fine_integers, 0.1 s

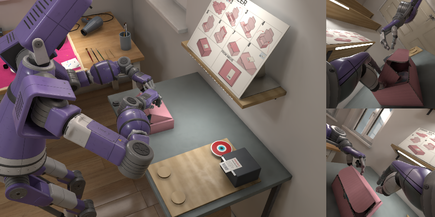R 486 -35 950, 41 23 -88, 77 44 47, 4, tips 15 38 124, 21 57 126, 4 56 126, -12 53 122. L 531 96 883, 20 -61 -77, -26 72 -64, 13, tips 13 -27 124, 15 -67 125, 7 -44 68, -10 -40 61. Base. Camera 45 -1029 1891, 33 67 -66, 90 -44 0
48574,-3489,94950,14225,24474,6114,427,1522,3754,12440,2062,5732,12564,406,5630,12573,-1218,5277,12198,53118,9580,88258,-4896,28228,-10344,1302,1342,-2739,12392,1489,-6714,12503,679,-4369,6830,-989,-4017,6052,0,0,0

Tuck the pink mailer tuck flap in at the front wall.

48551,-3466,94942,14210,24494,6106,0,1522,4254,12440,2062,5132,12564,406,5030,12573,-1216,5078,12192,53108,9473,87892,-4908,28262,-10311,0,1442,-2839,12392,1590,-6214,12403,677,-4368,6619,-989,-4117,5915,-3,-7,-2
